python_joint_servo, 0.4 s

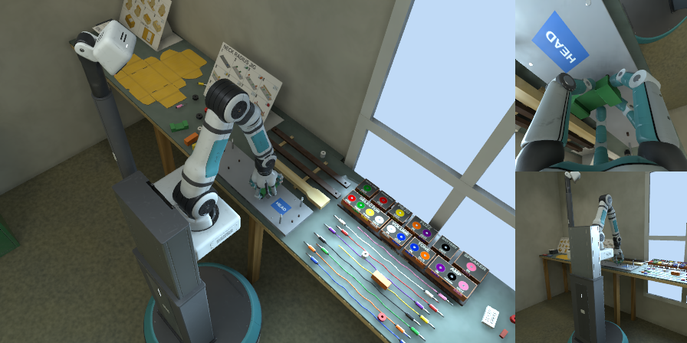R joints 0 18 142 14 14 -103, 407 18 67, 10 6 -99, -1 100 6, 41, tips 0 -28 147, 33 -11 146, 17 24 146, -17 23 146, -64 -21 147. Torso joints 754. Base. Camera -333 -663 1446, 44 44 -78, 73 -68 3
arm.servo_j([-0.006, 0.319, 2.480, 0.243, 0.246, -1.801])
arm.gripper.move(0.041)
arm.move_thumb(0.000, -0.028, 0.147)
arm.move_index(0.033, -0.011, 0.146)
arm.move_middle(0.017, 0.024, 0.146)
arm.move_ring(-0.017, 0.023, 0.146)
arm.move_little(-0.064, -0.021, 0.147)
torso.move(0.754)
base.move(0.000, 0.000, 0.000)

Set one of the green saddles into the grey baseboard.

arm.servo_j([-0.007, 0.354, 2.475, 0.277, 0.215, -1.833])
arm.gripper.move(0.026)
arm.move_thumb(0.000, -0.019, 0.143)
arm.move_index(0.020, -0.010, 0.142)
arm.move_middle(0.017, 0.015, 0.143)
arm.move_ring(-0.018, 0.016, 0.144)
arm.move_little(-0.050, -0.018, 0.147)
